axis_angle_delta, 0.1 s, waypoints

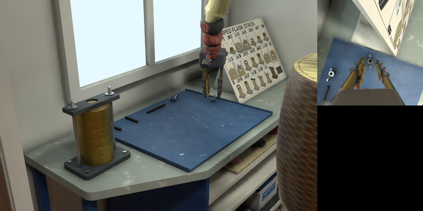R 655 -264 54, 10 -19 -98, -90 -44 -1, 33. Base. Camera -200 819 568, 68 -63 -38, -69 -73 -3

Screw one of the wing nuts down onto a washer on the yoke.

position: 0.1 -0.2 -1.6; rotation: 0.90 0.26 -0.34 0.4
base: 0.0 0.0 0.0
